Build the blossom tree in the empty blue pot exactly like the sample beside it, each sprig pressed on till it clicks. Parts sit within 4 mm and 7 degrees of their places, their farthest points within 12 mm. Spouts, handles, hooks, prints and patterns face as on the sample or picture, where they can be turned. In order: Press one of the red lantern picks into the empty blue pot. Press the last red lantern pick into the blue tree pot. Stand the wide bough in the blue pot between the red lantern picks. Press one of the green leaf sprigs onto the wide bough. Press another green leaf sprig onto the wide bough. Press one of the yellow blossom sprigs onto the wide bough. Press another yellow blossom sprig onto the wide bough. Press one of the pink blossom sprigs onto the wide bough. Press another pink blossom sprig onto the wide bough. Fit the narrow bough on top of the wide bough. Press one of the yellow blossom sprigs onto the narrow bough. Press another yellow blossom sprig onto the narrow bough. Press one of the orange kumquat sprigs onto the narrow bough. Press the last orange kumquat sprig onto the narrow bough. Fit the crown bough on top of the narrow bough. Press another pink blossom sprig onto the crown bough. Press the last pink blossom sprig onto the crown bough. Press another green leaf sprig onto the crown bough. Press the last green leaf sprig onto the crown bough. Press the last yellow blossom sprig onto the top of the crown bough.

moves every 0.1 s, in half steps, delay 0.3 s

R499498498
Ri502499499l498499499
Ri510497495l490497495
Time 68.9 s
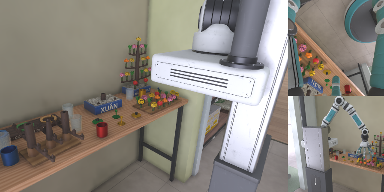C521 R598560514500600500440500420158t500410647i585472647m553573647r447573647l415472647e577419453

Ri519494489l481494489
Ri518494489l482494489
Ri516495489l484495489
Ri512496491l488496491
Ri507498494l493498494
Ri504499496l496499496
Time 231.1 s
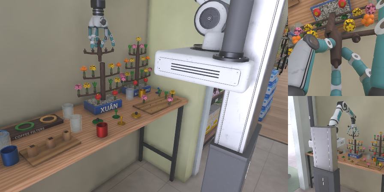C521 R441529518500600500409500542015t500485646i592470645m509513646r491513646l411471645e518427463

R502498503
Ri497501501
hold
hold
R503502500
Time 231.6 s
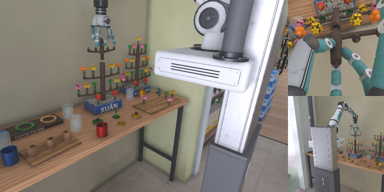C521 R443528523500600500407500536015t500485646i590470644m509512647r491513646l411471645e518428465

R502506499500502500500
R503510498500504500500
R503510498
R503508500
R503508500
R503508500
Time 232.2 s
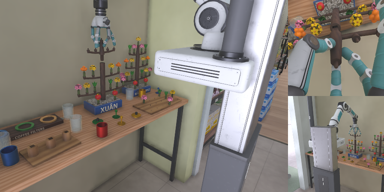C521 R443530523500600500407500537015t500485646i589471645m509512647r491513646l411471645e518428466

R503508500
R503508500
R504508499
R504508499
R503508500
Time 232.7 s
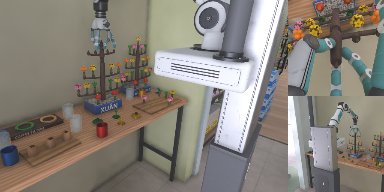C521 R443532523500600500407500538015t500485646i589471645m509512647r491513646l411471645e517429466

R503508500
R503508500
R503508500
R503508500
R502508499
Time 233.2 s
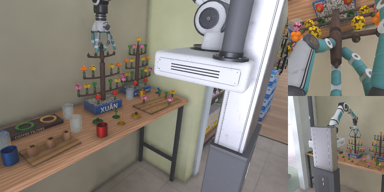C521 R443535523500600500407500538015t500485646i589471645m509512647r491513646l411471645e516430467

R503510498
R504510499
R503508500
R503508500
R503508500
